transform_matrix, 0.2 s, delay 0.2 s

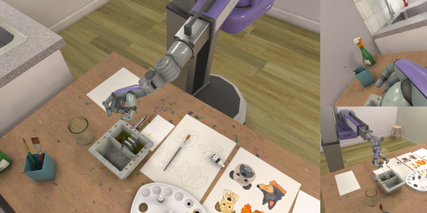R 135 -760 192, 40 -81 -43, -91 -40 -9, 16, tips 17 23 104, 17 72 105, 6 36 87, -9 31 78, -18 32 70. Camera 537 -928 828, -43 39 -81, 69 72 -3
matrix: 0.102 -0.910 0.401 0.135 -0.426 -0.404 -0.809 -0.760 0.899 -0.088 -0.429 0.192; gripper: 0.016; thumb: 0.017 0.023 0.104; index: 0.017 0.072 0.105; middle: 0.006 0.036 0.087; ring: -0.009 0.031 0.078; little: -0.018 0.032 0.070

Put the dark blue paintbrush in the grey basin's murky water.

done
